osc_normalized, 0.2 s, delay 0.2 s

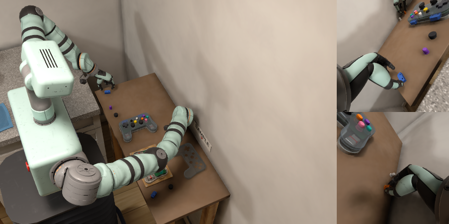R 561 99 20, 17 -5 -98, 26 96 0, 2, tips 13 28 105, 13 48 106, 6 37 60. L 328 422 40, 0 -1 -100, -96 29 0, 23, tips 12 -14 105, 13 -65 106, 5 -36 63. Base. Camera 4 -836 1452, 29 55 -78, 90 -43 3

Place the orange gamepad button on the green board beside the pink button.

[-0.017, -0.023, 0.147, 0.012, 0.004, -0.043, 1.00, 0.001, -0.021, 0.008, 0.000, 0.017, 0.009, 0.000, 0.000, -0.009, 0.000, 0.000, 0.000, 0.000, 0.000, 0.000, 0.41, 0.000, 0.000, 0.000, 0.000, 0.000, 0.000, 0.000, 0.000, 0.000, 0.000, 0.000, 0.000]
